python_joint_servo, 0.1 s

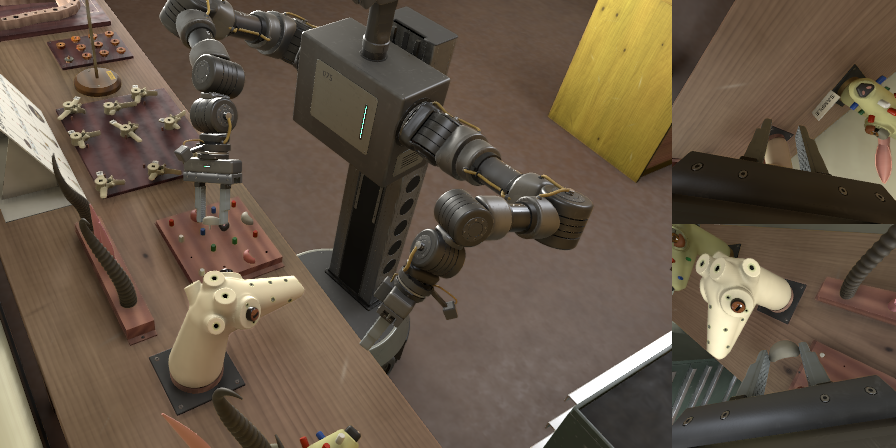R joints 117 3 -104 86 -48 8 -23, 595 102 228, 34 46 -82, 47 -84 -28, 41. L joints 137 74 -122 105 -71 5 51, 532 511 204, 50 -9 -86, 82 35 45, 34. Torso joints 648. Base. Camera 1165 901 1162, -56 -46 -68, -72 68 13
right.servo_j([2.050, 0.052, -1.823, 1.506, -0.844, 0.139, -0.393])
right.gripper.move(0.041)
left.servo_j([2.391, 1.285, -2.124, 1.830, -1.238, 0.089, 0.884])
left.gripper.move(0.034)
torso.move(0.648)
base.move(0.000, 0.000, 0.000)

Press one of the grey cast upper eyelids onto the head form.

right.servo_j([2.032, 0.045, -1.820, 1.515, -0.742, 0.034, -0.503])
right.gripper.move(0.032)
